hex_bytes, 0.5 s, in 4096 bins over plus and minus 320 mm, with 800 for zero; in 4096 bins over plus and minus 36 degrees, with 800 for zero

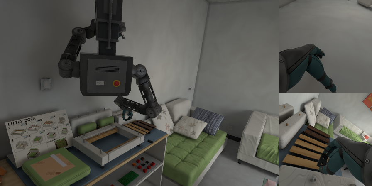R -60 678 1616, 0 100 -1, 81 1 59, 40, tips 15 19 124, 24 74 126, 7 74 125, -10 43 56. L -248 -47 1783, -69 54 48, -40 27 -88, 96, tips 15 12 123, 21 -106 124, 4 -106 125, -13 -107 122. Base. Camera 864, 2 25 97, 100 -9 0

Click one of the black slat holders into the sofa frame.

8018007FE7FB8007E4BC180080080080080080080080080080080080080080080080080080000080080080080080080080080080080080080072E9387FF
